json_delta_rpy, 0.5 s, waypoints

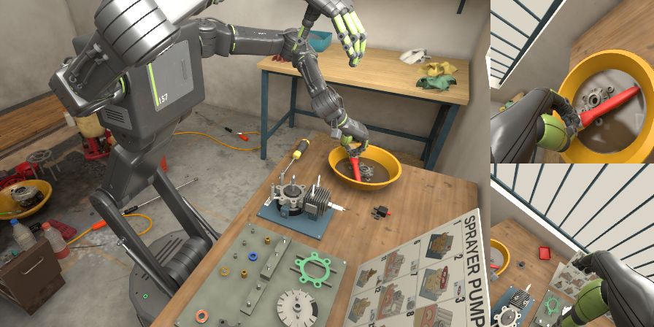R 496 5 1284, 0 0 -100, 100 0 0, 96, tips 15 -12 123, 21 106 124, 4 106 125, -13 107 122, -28 104 102. L 545 311 878, -4 21 -98, -89 -45 -6, 0, tips 15 -45 119, 22 -54 122, 6 -55 121, -10 -40 60, -21 -40 54. Base. Camera 662 -599 1476, -40 69 -60, 87 49 -2

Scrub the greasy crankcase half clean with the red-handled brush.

{"right": {"position": {"x": 0.4, "y": 0.0, "z": 0.0}}, "left": {"position": {"x": 3.6, "y": 5.3, "z": -11.9}, "rotation": {"roll": -0.1, "pitch": 0.8, "yaw": 0.1}, "grip": 0.25, "thumb": {"thumb_x": 0.0, "thumb_y": 15.9, "thumb_z": 4.6}, "index": {"index_x": 2.2, "index_y": -16.6, "index_z": 5.0}, "middle": {"middle_x": 0.2, "middle_y": -11.7, "middle_z": 5.3}, "ring": {"ring_x": 0.0, "ring_y": -0.2, "ring_z": 4.2}, "little": {"little_x": -0.1, "little_y": 0.6, "little_z": 5.1}}, "base": {"forward": 0.5, "left": 0.0, "turn_left": 0.0}}
